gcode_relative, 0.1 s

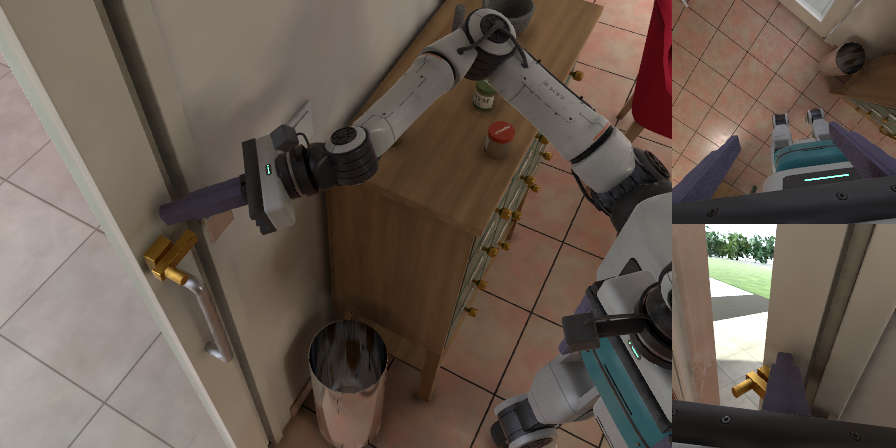R 722 -319 1267, 96 -9 -26, -9 -100 0, 0. L 300 76 1288, 0 0 -100, 0 -100 0, 128. Camera 617 230 1946, -13 -57 -81, -97 25 -2

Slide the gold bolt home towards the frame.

T1 G91 G1 X1.0 Y16.2 Z-1.9 A0.7 B-0.1 C0.0 S0.0
